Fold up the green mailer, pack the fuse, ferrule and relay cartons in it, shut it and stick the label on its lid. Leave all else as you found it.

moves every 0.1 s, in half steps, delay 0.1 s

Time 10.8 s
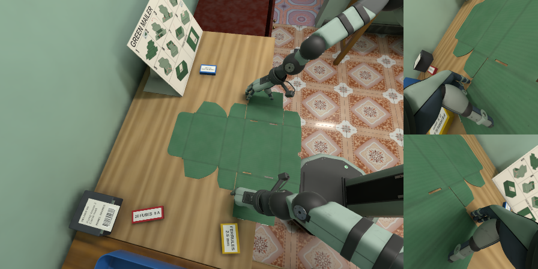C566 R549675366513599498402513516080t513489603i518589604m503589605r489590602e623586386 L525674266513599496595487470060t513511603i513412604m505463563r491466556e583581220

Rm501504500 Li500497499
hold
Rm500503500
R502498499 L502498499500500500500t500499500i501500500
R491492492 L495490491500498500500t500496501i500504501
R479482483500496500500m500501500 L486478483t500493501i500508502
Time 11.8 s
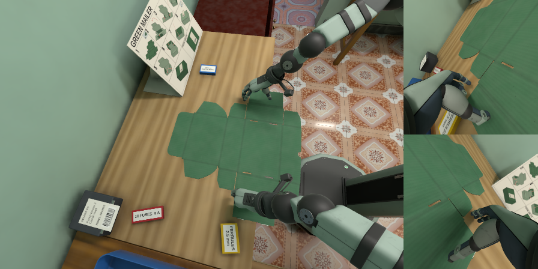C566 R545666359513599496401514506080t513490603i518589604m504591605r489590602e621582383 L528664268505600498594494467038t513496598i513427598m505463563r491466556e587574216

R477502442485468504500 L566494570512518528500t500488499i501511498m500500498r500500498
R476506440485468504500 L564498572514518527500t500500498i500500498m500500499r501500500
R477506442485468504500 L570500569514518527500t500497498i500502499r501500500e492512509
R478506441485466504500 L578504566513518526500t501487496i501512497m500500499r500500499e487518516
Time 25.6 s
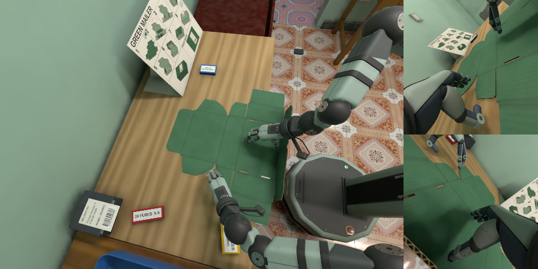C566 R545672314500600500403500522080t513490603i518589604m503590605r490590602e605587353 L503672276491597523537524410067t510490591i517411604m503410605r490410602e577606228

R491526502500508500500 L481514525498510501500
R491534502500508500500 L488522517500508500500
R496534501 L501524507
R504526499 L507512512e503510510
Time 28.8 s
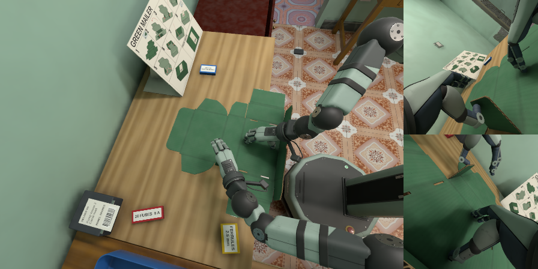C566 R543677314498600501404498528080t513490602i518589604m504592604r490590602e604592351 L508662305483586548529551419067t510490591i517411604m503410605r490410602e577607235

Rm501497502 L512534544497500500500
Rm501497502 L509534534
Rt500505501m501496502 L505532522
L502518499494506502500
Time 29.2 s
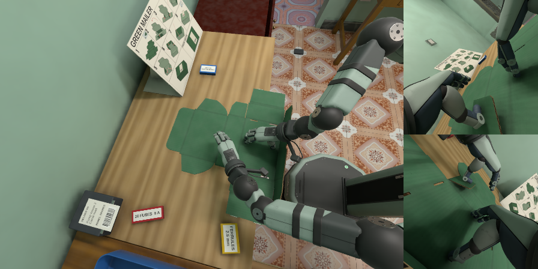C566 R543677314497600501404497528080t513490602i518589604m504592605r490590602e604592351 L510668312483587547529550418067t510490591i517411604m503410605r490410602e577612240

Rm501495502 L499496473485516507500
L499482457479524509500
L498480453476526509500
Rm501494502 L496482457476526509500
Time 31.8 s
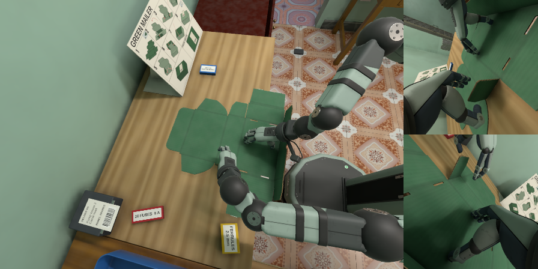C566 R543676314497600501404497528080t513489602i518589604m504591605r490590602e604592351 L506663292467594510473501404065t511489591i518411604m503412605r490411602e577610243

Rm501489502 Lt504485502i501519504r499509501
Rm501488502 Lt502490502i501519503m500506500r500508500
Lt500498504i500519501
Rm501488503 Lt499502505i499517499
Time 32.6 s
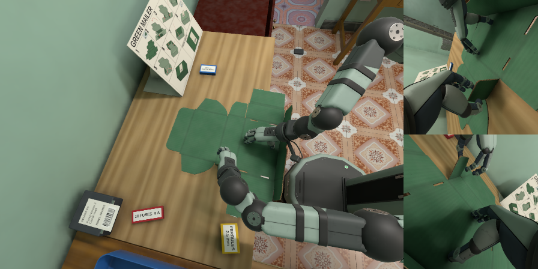C566 R543676314497600501404497528080t513489602i518589604m503591605r490590602e604592351 L506663292467594510473501404033t513481602i518446606m504424605r490423602e577610243

hold
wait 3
L500502500
L500504500
hold
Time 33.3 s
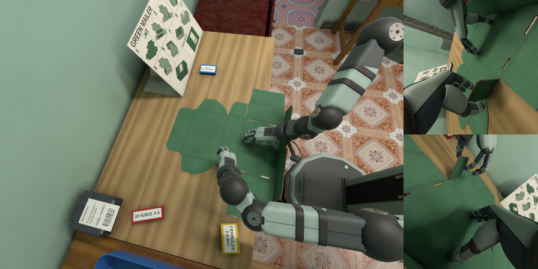C566 R543676314497600501404497528080t513489602i518589604m503590605r490590602e604592351 L506664292467594510474501404036t512485604i517448606m504424605r490423602e577611243

hold
Rm501487503
hold
Rm501486503 Lt500488500i500516493
Lt502473497
Rm501486502 Li499513493
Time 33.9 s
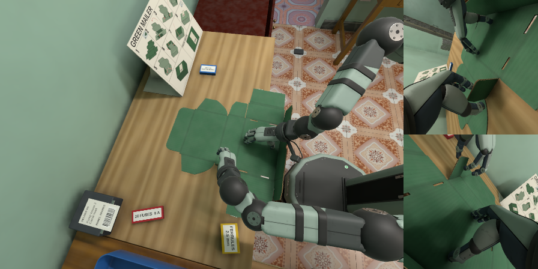C566 R543676314497600501404497528080t513489602i518589604m503590605r490590602e604592351 L506664292467594510473501404020t513474604i518460601m504424605r490423602e577611243

Lt502482496i499508494
Rt499505501 Lt504474490i499512492
Lt505467484i500515490
Lt505466483i500515490
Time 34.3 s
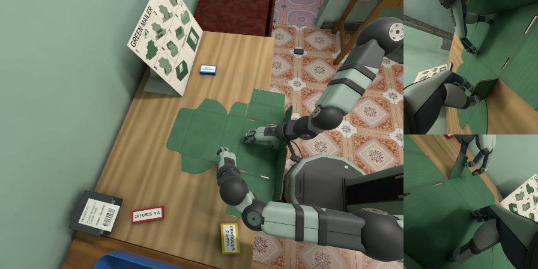C566 R543676314497600501404497528080t513489602i518589604m503590605r490590602e604592351 L506664292467594510474501404014t513467605i516458601m504424605r490423602e577611243

Lt504466482
Lt505466481
Lt504467481
hold
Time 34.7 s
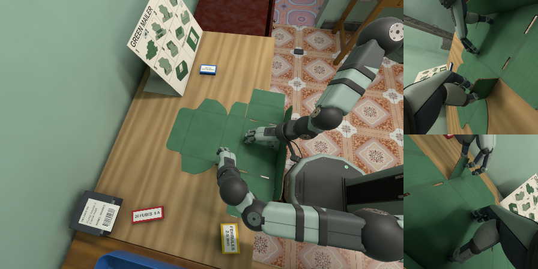C566 R543676314497600501404497528080t513489602i518589604m503590605r490590602e604592351 L506663292467594510474501404011t513463604i517454602m504424605r490423602e577610243

hold
hold
hold
L517494499498504501500
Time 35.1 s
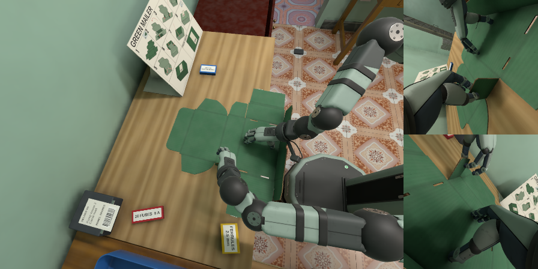C566 R543676314497600501404497528080t513489602i518589604m503590605r490590602e604592351 L506663292467594510474501403011t513462604i517453602m504424605r490423602e577610243

L536484497497506502500
L550484496496502501500
Rt500505501 L558488493494498499500
L559494491492496499500
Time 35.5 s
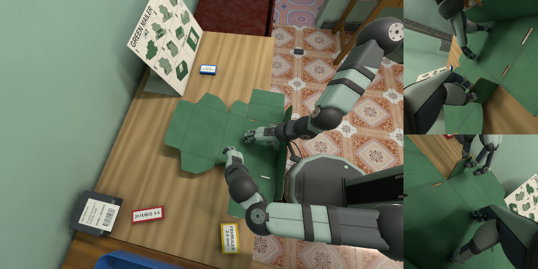C566 R542676314497600501404496527080t511490602i518589604m505585605r490590602e604592351 L515660291465594506474497404011t512461604i517452603m504424605r490423602e579591247

L556500494487494500500
Rt502504501m499493502 L556512497487490500500
Rt503504501m499495502 L556522497490486500500
Rm499496502 L548534496490486497500
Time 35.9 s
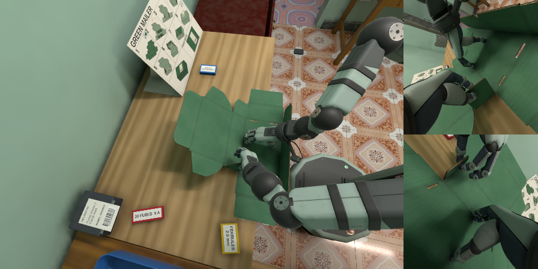C566 R543676314497600501404497527080t511491603i518589604m505584605r490590602e604592351 L525661289462593497483490402010t510460603i517450603m504424605r490423602e587576258

Rm499497502 L536546497492490496500e511496524
Rt504503501m498498502 L520552497
Rt504502500m498498502 L509556495495502497500
Rt504501500m498498501 L498560494493506498500
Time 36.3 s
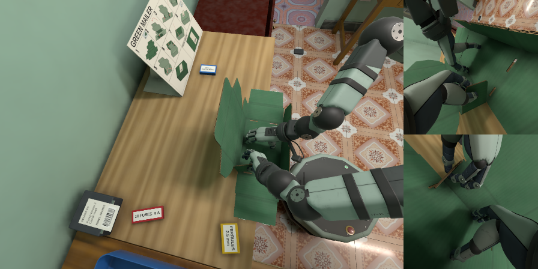C566 R543676314497600501404497527080t511493603i518589604m505586606r490590602e604592351 L530665289463593494486488402010t514460603i517450603m504424605r490423602e589575262

Rm497498501 L492560493493506498500
Rt503499500m497498501 L488556494496504498500
L492556493494504499500
L495550494484502502500
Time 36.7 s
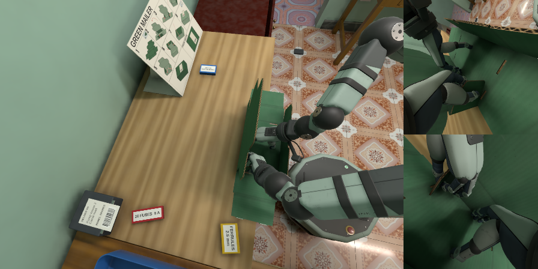C566 R543676314497600500404497527080t513494603i518589604m504588606r490590602e604592351 L530672289462592494482486403010t516460603i517451603m504424605r490423602e587580262

Rm497499501 L496540495474498503500e510506525
Rt504500500 L498530497465494504500e518494529
Rt504499500m497500501 L498526494464492506500e520492532
L497526492474494503500t498495495m500500502e514500524
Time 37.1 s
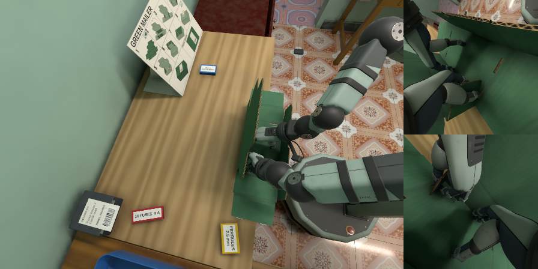C566 R543676314497600500404497526080t513494603i518589604m504588606r490590602e604592351 L530673289457587474487466407011t516461604i517451603m503424603r490423602e592577268

Lt495499496m501501503e501510512
Rm496500501 Lt493501496m502503504
Rm496501501 Lt493492493m503503504
Lt494485492m504503504
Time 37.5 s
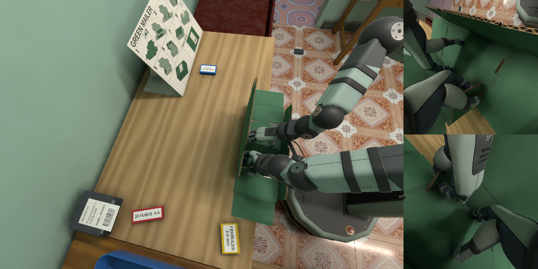C566 R543676314497600500404497526080t513494603i518589604m504588606r490590602e604592351 L530673290457587474487465407014t513471603i517459600m503428604r490423602e592576269

Lm505499503
Rm496502500
hold
Rm496503500 L499526486490498497500
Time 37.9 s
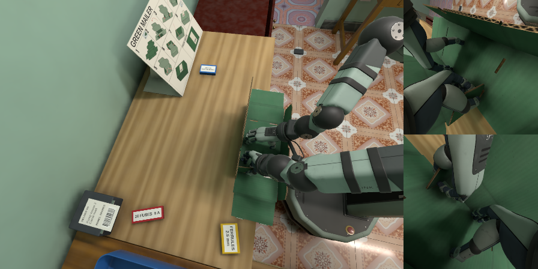C566 R543676314497600500404498526080t513494603i518589604m503589605r490590602e604592351 L530673290457587474487466407014t512471603i517460600m504429605r490423602e592576269

hold
hold
hold
Rm497503501
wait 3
L500526490486498498500
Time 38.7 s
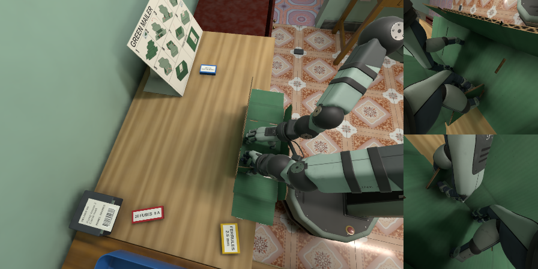C566 R543676314497600500404497526080t513494603i518589604m503589606r490590602e604592351 L530673290457586473488465407014t512471602i517460600m504429605r490423602e592576269

Rm497504500 L501526494480496501500e509510521
L503526498478494502500e510510523
R502522503 L503526498478494502500t502485494m499486501e509512524
R504504502 L503526495482496499500m497481501
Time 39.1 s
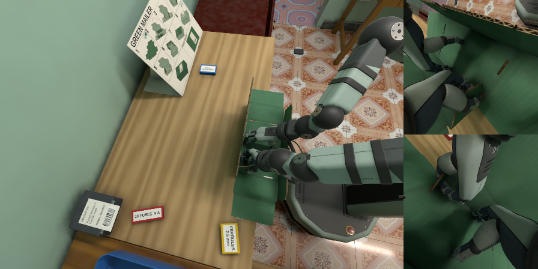C566 R544676314498600500404498526080t514494603i518589604m503590605r490590602e604592351 L530673291456583465492457410012t514471603i517458600m504434604r490423602e595576272

R504480505 Lt502485494m496481501
R504456518492500499500t499497501 Lt500485494m496482501
R509446531481498502500t497496501m502498500 Lt499485494
R516454549472498507500t497497500m503497500 Lt498485494m498481501
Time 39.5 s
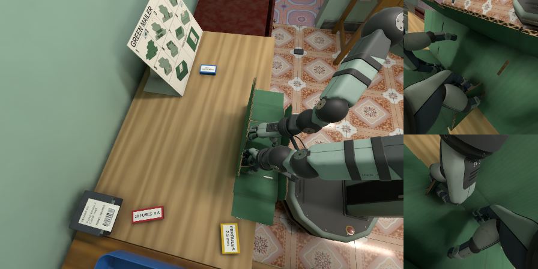C566 R545669317498600494404500526080t515491604i518589604m501592605r490590602e607587359 L530673291456582465492457410013t514471602i517458600m502432603r490423602e595575272

R518464562465498507500
R521470565463498509500
R521472565463498509500t499500500
R521476565462498510500
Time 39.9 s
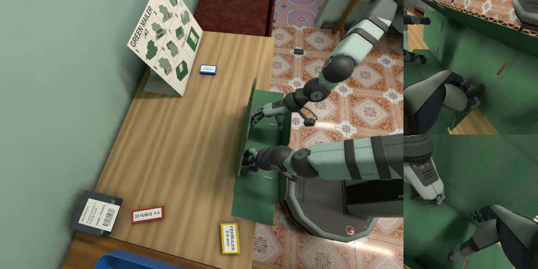C566 R549661330492595469403500525080t513489603i518589604m503590605r490590602e621587385 L530673291456582464492457410013t514471602i517458600m502433603r490423602e595575272

R521482568463498511500
R524494573464502513500
R524506575466504514500e597560574
R525512577465506517500
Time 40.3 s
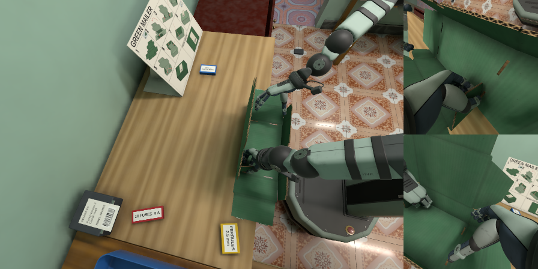C566 R554659345482582445404497527080t513489603i518589604m503590605r490590602e641596403 L530673291456582464492457410013t514471602i517458600m502433603r490423602e595575272

R524514578466508519500
R515516577468508518500
R498518575468508515500
R460518562473510514500
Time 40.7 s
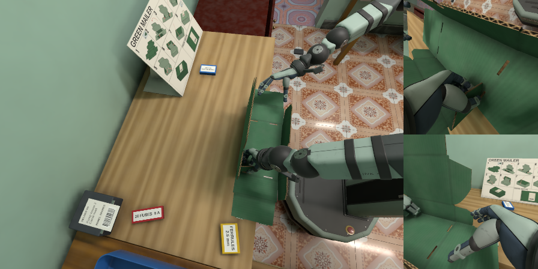C566 R556662364467561428407492535080t513489603i518589604m503590605r490590602e657606410 L530673291456582464492457410013t514471602i517458600m502433603r490424602e595575272

R425516547479510512500
R403514536483510511500
R399512534483510511500
R401512533485510510500
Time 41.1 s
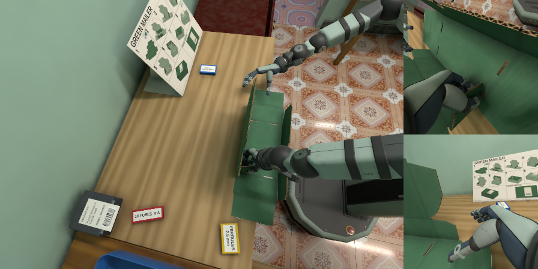C566 R539664371459549424410489542080t513489603i518589604m503590605r490590602e644613405 L530673291456582464492457410013t514471602i517458600m502433603r490424602e595575272

R404514527486510508500
R422512498489508506500
R444510465492504503500
R463504447e470522472
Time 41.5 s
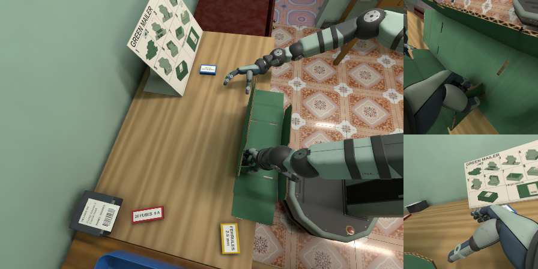C566 R521667370453540422412488546080t513489603i518589604m503590605r490590602e630621395 L530673291456582464492457410013t514471602i517458600m502433603r490424602e595575272

R476502447
R488504466500502500500
R494502487
hold
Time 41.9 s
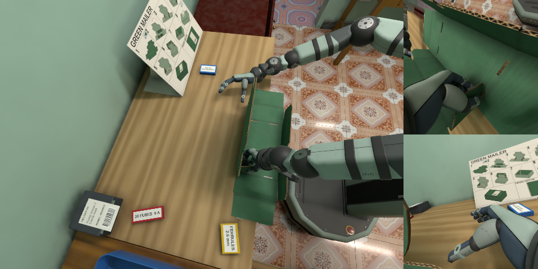C566 R519667365452540422413488547080t513489603i518589604m503590605r490590602e628623393 L530673291456582464492457410013t514471602i517458600m502433603r490424602e595575272

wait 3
R498500497
R496502495
hold
R498502497
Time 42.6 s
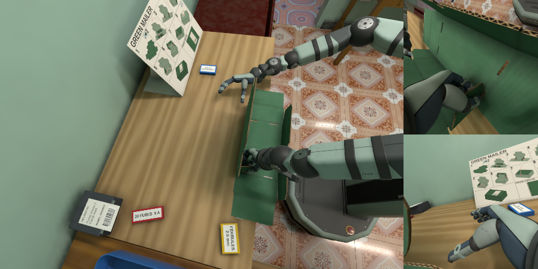C566 R519667364452540422413488547080t513489603i518589604m503590605r490590602e627623392 L530673291456582464492457410013t514471602i517458600m502433603r490424602e595575272

hold
hold
R525502503502498499500t500503501i500497501m500497500r500497500
R551502503500496497500t500505501i500495501m500495500r500495500
R561502490499490496500r500495500
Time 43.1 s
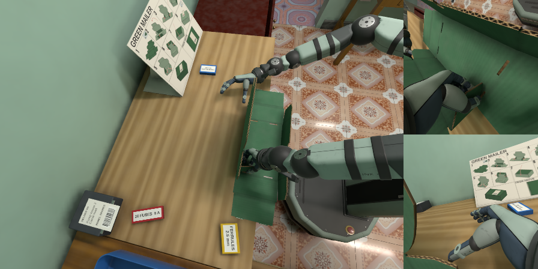C566 R524667365454541421412489546080t513492604i518586605m503587605r490587602e632621396 L530673291456582464492457410013t514471602i517458600m502433603r490424602e595575272

R555504469498482491500t500504500i500495500m500495500r500495500
R540506453498480491500t500505500i500495500m500495500r500495500
R524506443498480491500t500504500i500495500m500495500r500495500
R511510440497478490500t500504500i500495500m500495500r500495500
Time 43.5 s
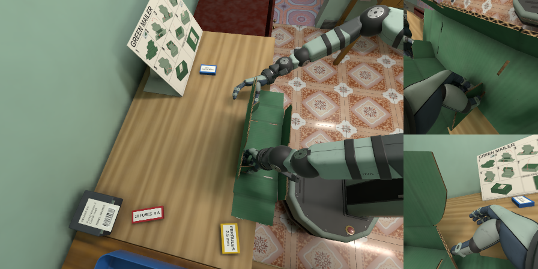C566 R534668356467542415406495534067t512500605i517580605m503581605r490581602e635618399 L530673291456582464492457410013t514471602i517458600m502433603r490424602e595575272

R501512443499478488500t500504500i500495500m500495500r500494500
R496510457499486493500t500504500i500495500m500495500r500495500
R496504472t500504500i500495500m500495500r500495500
R498502478t500504500i500495500m500495500r500495500
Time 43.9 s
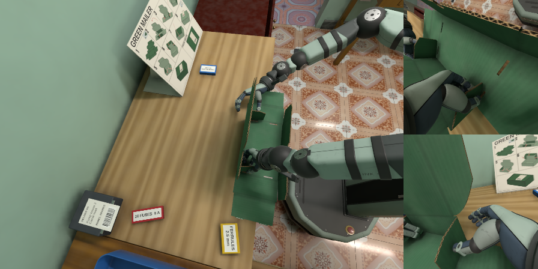C566 R534670347478542412403500524057t512504605i517573605m504574605r490574602e631618396 L530673291456582464492457410013t514471602i517458600m502433603r490424602e595575272

R498502478t500504500i500495500m500495500r500495500
R498502481t500504500i500495500m500495500r500495500
R498502484t500504500i500495500m500495500r500495500
R499500486t501504500i500495500m500495500r500495500
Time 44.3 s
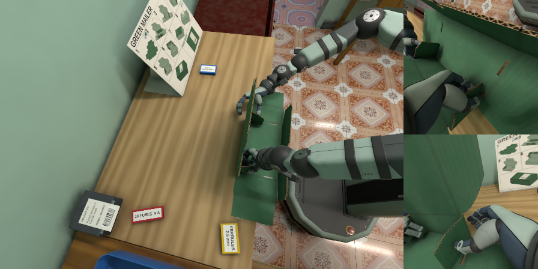C566 R534670343478542412403500524047t512508605i517567605m504569605r490568602e630618395 L530673291456582464492457410013t514471602i517458600m502433603r490424602e595575272

R499500486t501504500i500495500m500495500r500495500
R500500487t501505500i500495500m500495500r500495500
R500500487t501505500i500495500m500495500r500495500
R500500487t501504500i500495500m500495500r500495500
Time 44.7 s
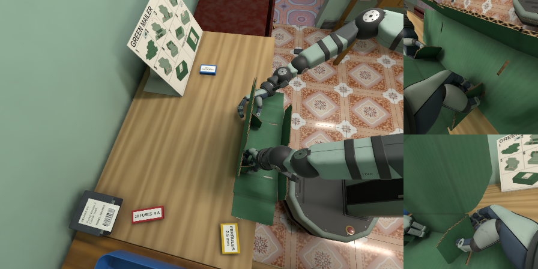C566 R535670341478542412403500524036t512513604i517561605m504563605r490562602e629618395 L530673291456582464492457410013t514471602i517458600m502433603r490424602e595575272

R499500486t501499500i500495500m500495500r500495500
R497502490i500495500m500495500r500495500
R497502492i500495500m500495500r500495500
R495502494i500495500m500495500r500495500
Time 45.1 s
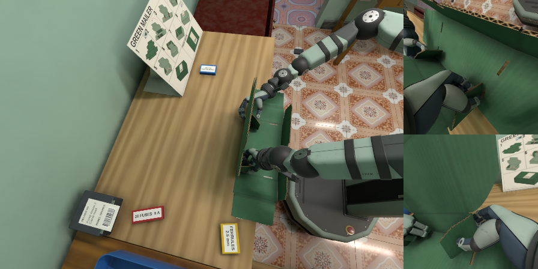C566 R534670339478542412403500524031t512513604i517556605m504557605r490556602e629618395 L530673291456582464492457410013t514471602i517458600m502433603r490424602e595575272

R493500495i501500500m500495500r500495500
R493502495i500501500m500495500r500495500
R493502495m500494500r500501500
R495502497t501519497i499489497m500496498r500498499
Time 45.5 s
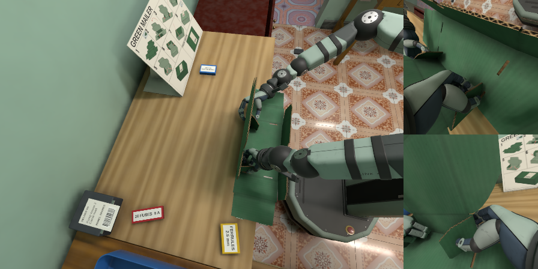C566 R533670339478542412403500524029t512512604i517555606m504551606r490552602e628618394 L530673291456582464492457410013t514471602i517458600m502433603r490424602e595575272

R493500498t503536489i499480493m500493496r500496498
R493500498t505544479i499475488m500489493r500494498
R493500498t504530485i500479489m500488494
Rt503523488i499476488m501486494
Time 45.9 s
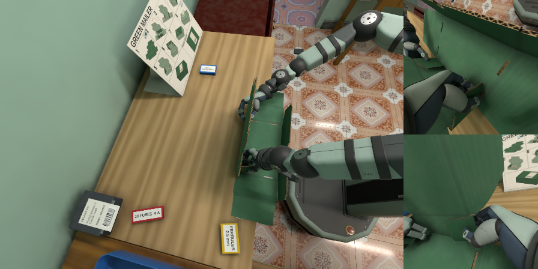C566 R532670339478542412403500524000t514534600i517547603m503547603r490548600e627618393 L530673291456582464492457410013t514471602i517458600m502433603r490424602e595575272

R497500500t502518492i499479490m501487495r500499500
Rt501514494i499482492m502490496
Rt502518492i499482491m503490495r500499500
Rt501515493i499486493m503492496
R501502502t500506498i499495498m500498499
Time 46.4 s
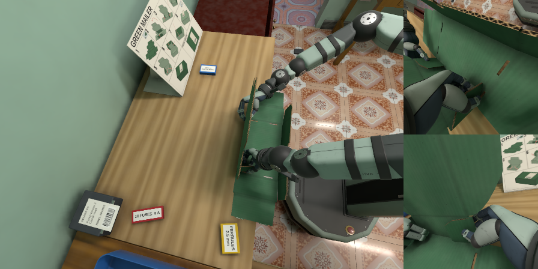C566 R532670339478542412403500525000t513532602i518545604m502545604r490546600e627618393 L530673291456582464492457410013t514471602i517458600m502433603r489424602e595575272

R505500509t499500500i499500500m499500500r500501500
R508498529t500499500i499501500m499501500
R516498549503498500500m499500499r500502500
R531498555512496503500t500499500i500500499m500500499e536486530
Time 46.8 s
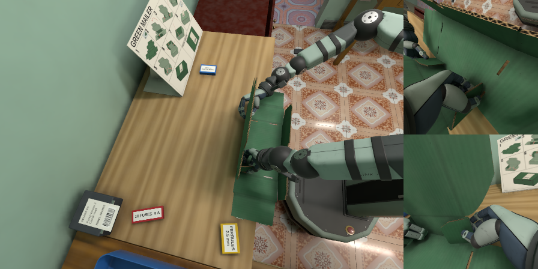C566 R535669346478544413403499523005t513530602i518549605m501547604r489548600e630617395 L530673291456582464492457410013t514471602i517458600m502433603r489424602e595575272

R543496545522494503500t500497500i500501499m499502499r500503500
R549494530531492504500t500492501i500507500m499508500r500506501
R550498519535490506500t500488502i500512501m499512501r500509501
R551498513535490506500t500486502i500514501m501513501r500513501
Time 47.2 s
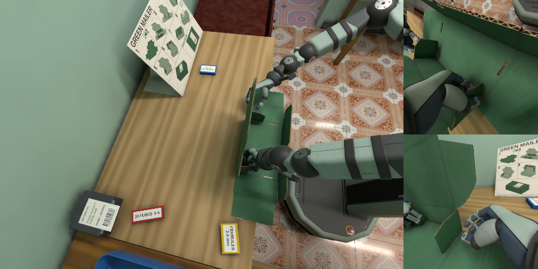C566 R544669353481559422402492517017t513523603i518554605m500553604r489553601e638610402 L530673291456582464492457410013t514471602i517458600m502432603r489424602e595575272

R551498510535490506500t500485502i500514501m503513501r500515501
R551498510535490506500t500486501i500513500m502513500
R551498510535490506500t500487500i500512500m502513500r500513500
R551498510536490507500t500488500i500512500m501513500r500513500
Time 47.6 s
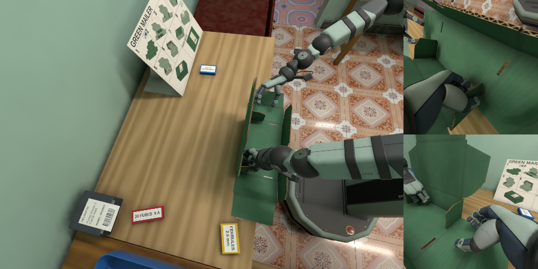C566 R557669356483579441402483506055t513504605i518572605m503572605r489572602e647603407 L530673291456582464492457410013t514471602i517458600m502432603r489424602e595575272

R551498510536490507500t500489500i500511500m501512500r500513500
R551498510535490506500t500493500
R551498510535490506500t500498500
R551500510537490504500m500501500
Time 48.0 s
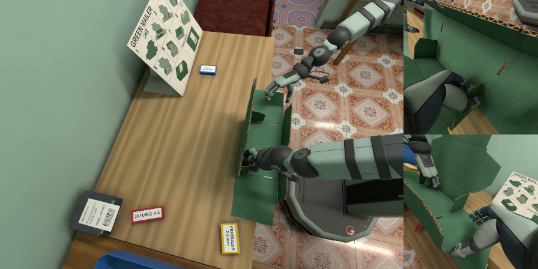C566 R567669359483590460402479495073t513496605i518581605m503582605r489582602e656599410 L530673291456582464492457410013t514471602i517458600m502432603r489424602e595575272

R551500510537490504500
R551500510535490506500
R551502510533490507500
R558512503528494513500
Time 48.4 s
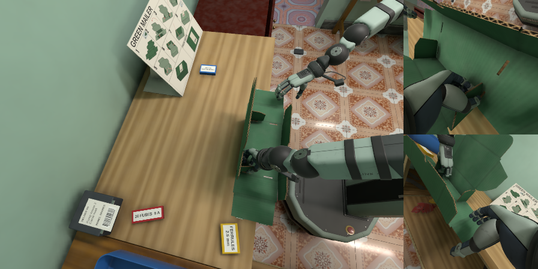C566 R579669363481597483404478482072t513497605i518581605m503582605r489582602e666599411 L530673291456582464492457410013t514471602i517458600m502432603r489424602e595575272

R562524492522496521500
R554534478510500525500
R542540469498504527500e533548500 Le499518511
R522536460497510525500e478544497
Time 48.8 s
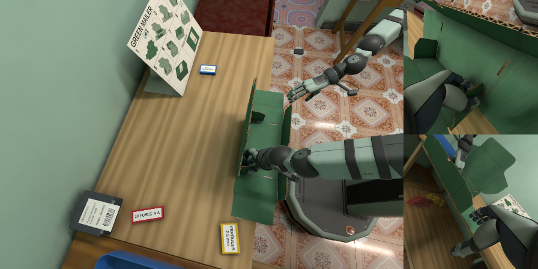C566 R591677358462592492410461481072t513497605i518581605m503582605r489582602e677608412 L530673291456582464492457410013t514471602i517458600m502432603r489424602e595575272

R497528444497514522500e409548491
R470520450497514515500
R451512483498512507500
R438502503500514500500
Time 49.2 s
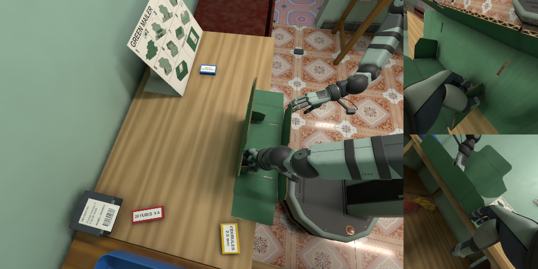C566 R586680351454588494412453488072t513497605i518581605m503582605r489582602e659615410 L530673291456582464492457410013t514471602i517458600m502432603r489424602e595575272

R435496498499518493500
R443494486499522488500
R458490479499522486500
R471490477500520484500
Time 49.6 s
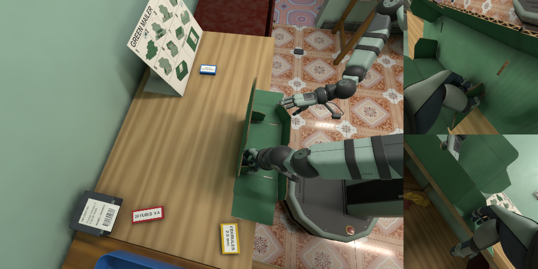C566 R575679349460592500408460502071t513497605i517580606m503581605r489582602e646611406 L530673291456582464492457410013t514471602i517458600m502432603r489424602e595575272

R480490478500516487500
R488492482499514488500i501502499
R493488491499514488500
R495490491499512488500
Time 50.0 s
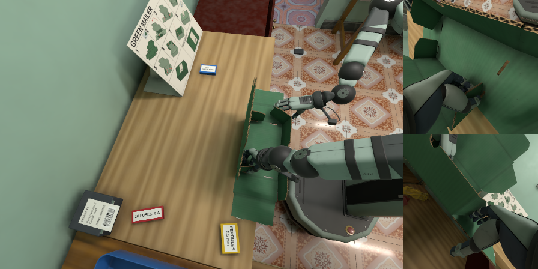C566 R572676346468595503406468514072t513497605i518581605m503582605r489582602e637607402 L530673291456582464492457410013t514471602i517458600m502432603r489424602e595575272

R494490492500512490500i501503500
R493488488499516486500
R488480482497522480500e414466423
R487474477497528477500i500501500e417434408
